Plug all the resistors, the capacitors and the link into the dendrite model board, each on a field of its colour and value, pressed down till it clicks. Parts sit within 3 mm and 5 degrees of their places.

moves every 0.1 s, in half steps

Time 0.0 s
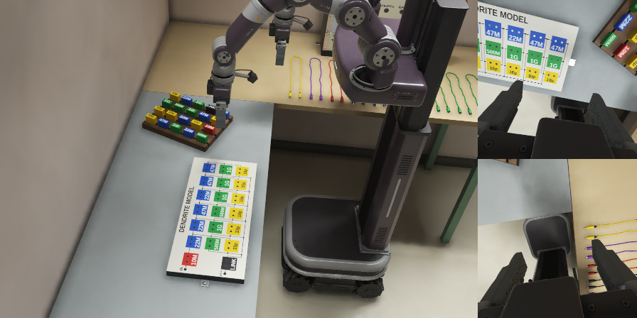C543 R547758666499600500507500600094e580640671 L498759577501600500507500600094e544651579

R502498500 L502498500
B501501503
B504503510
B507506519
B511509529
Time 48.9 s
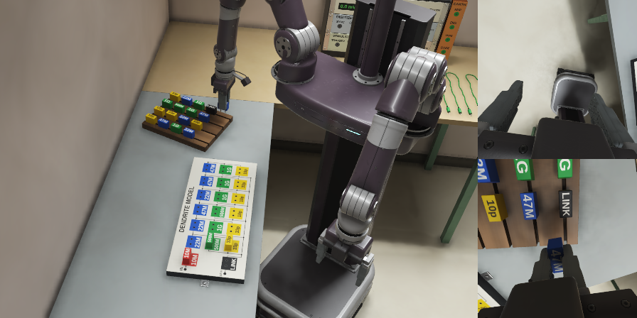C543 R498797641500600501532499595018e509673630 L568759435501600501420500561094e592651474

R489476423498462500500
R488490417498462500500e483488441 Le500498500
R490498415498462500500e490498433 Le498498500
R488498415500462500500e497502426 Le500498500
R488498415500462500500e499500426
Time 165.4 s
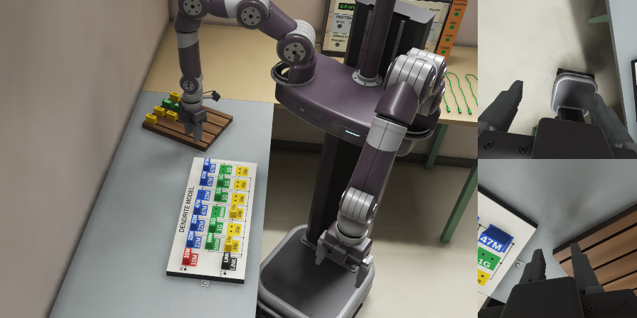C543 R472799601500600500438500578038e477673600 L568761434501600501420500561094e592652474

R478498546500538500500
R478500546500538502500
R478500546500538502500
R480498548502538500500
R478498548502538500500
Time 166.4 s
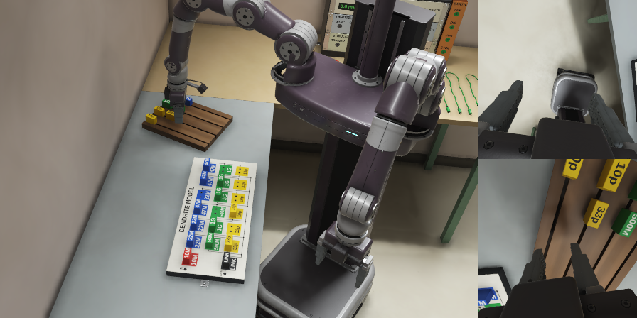C543 R459799626501600500502500600038e479677617 L568761434501600501420500561094e592652474

R478500546500538500500
R476500546500538500500
R478506546502538500500
R478510544502536502500
R485516534500528502500
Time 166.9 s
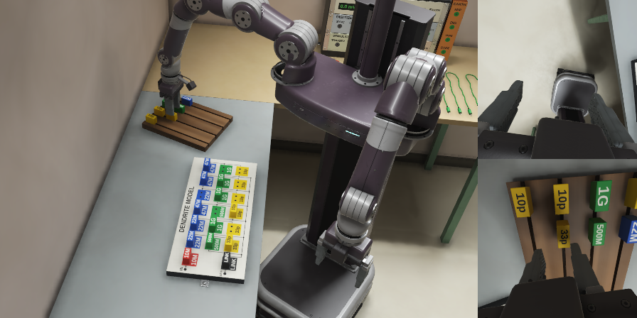C543 R452801640501600500540500592038e480683623 L568761434501600501420500561094e592652474

R492520521500516502500
R497514510500506500500
R500504504502502500500
hold
hold
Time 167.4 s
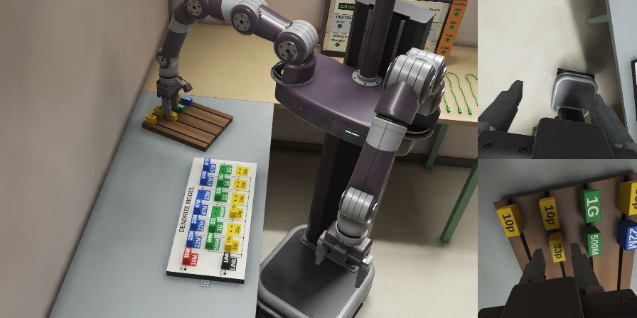C543 R450804643500600500547499588038e480687625 L568761434501600501420500561094e592652474

R506514497
R506530497
R506530497
R502518500
R502508500
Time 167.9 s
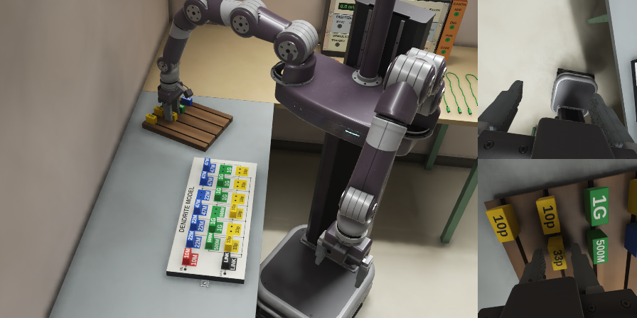C543 R450810642501600500547499588038e480692625 L568761434501600501420500561094e592652474

hold
hold
R504498502500500500462
hold
R502498500
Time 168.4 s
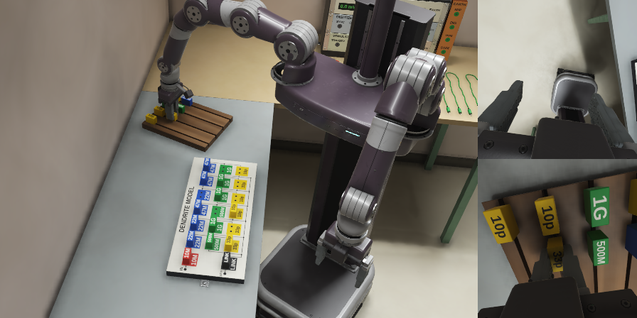C543 R451811642501600500547499588018e480693625 L568761434501600501420500561094e592652474

hold
R502494500
R502478500
R504456498498498502500
R509434485498486500500
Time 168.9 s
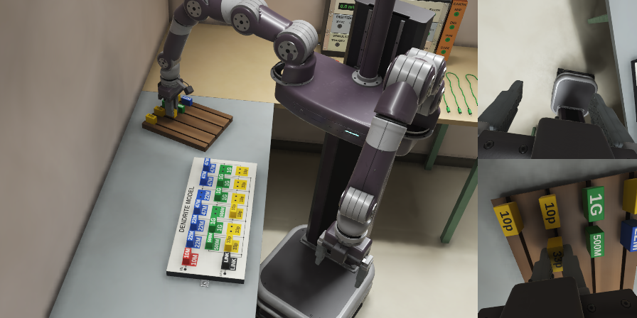C543 R451804641500600500545500589018e480688625 L568761434501600501420500561094e592652474

R515426468500472500500
R527444441500464500500
R537468418500462498500
R542486408500462498500
R542496406498462498500
